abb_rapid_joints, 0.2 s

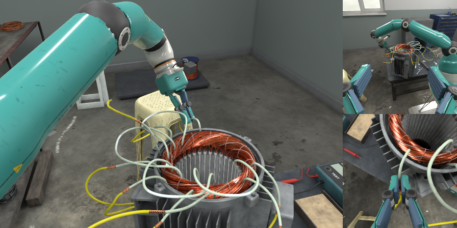R joints 31 52 54 -45 86 131, 436 -584 344, -48 -27 -84, -51 86 2, 4. L joints 3 26 85 57 94 66, 465 70 673, -22 -96 -16, -97 23 -4, 96. Torso joints 515. Camera -175 -411 739, 84 -17 -52, -23 -97 -4
T_ROB_R: MoveAbsJ [31.3,51.8,54.1,-45.3,86.2,131.4], vmax, fine, tool0;
T_ROB_R: g_MoveTo 3.7;
T_ROB_L: MoveAbsJ [3.0,25.8,85.2,57.2,94.5,65.9], vmax, fine, tool0;
T_ROB_L: g_MoveTo 96.0;
Set_torso [515.3];

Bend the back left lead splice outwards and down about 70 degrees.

T_ROB_R: MoveAbsJ [31.5,51.4,55.0,-44.9,85.6,131.5], vmax, fine, tool0;
T_ROB_R: g_MoveTo 14.7;
